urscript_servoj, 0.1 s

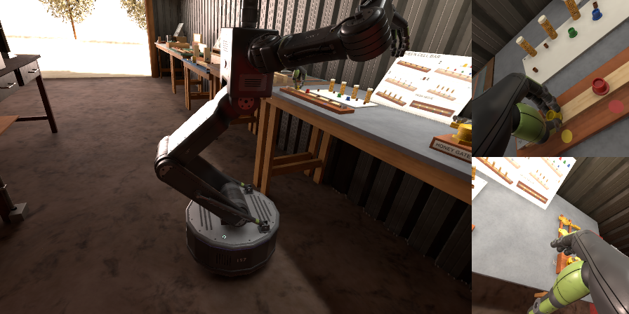R joints 117 66 -74 118 -91 98 -129, 407 -275 1095, 0 0 -100, 100 0 0, 96, tips 15 -12 123, 21 106 124, 4 106 125, -13 107 122, -28 104 102. L joints 90 80 -92 136 -129 73 -107, 410 295 868, 5 -1 -100, -99 -17 -5, 8, tips 16 -33 124, 24 -55 124, 5 -58 124, -10 -43 56, -22 -42 51. Torso joints 311. Base. Camera -242 -1052 1132, 20 87 -45, 98 -20 5
servoj([2.0404, 1.1582, -1.2969, 2.0530, -1.5797, 1.7031, -2.2554]) # right
rq_move(0) # right
set_thumb([0.015, -0.012, 0.123]) # right
set_index([0.021, 0.106, 0.124]) # right
set_middle([0.004, 0.106, 0.125]) # right
set_ring([-0.013, 0.107, 0.122]) # right
set_little([-0.028, 0.104, 0.102]) # right
servoj([1.5625, 1.3909, -1.6087, 2.3753, -2.2531, 1.2681, -1.8708]) # left
rq_move(233) # left
set_thumb([0.016, -0.033, 0.124]) # left
set_index([0.024, -0.055, 0.124]) # left
set_middle([0.005, -0.058, 0.124]) # left
set_ring([-0.010, -0.043, 0.056]) # left
set_little([-0.022, -0.042, 0.051]) # left
set_torso([0.311])
set_base([0.000, 0.000, 0.0000])

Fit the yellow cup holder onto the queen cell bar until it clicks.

servoj([2.0364, 1.1623, -1.2988, 2.0597, -1.5828, 1.6981, -2.2530]) # right
servoj([1.5802, 1.3921, -1.6256, 2.3728, -2.2451, 1.2658, -1.8743]) # left
rq_move(255) # left
set_thumb([0.018, -0.057, 0.114]) # left
set_index([0.021, -0.045, 0.121]) # left
set_middle([0.005, -0.047, 0.119]) # left
set_torso([0.314])
set_base([0.000, 0.000, -0.0001])
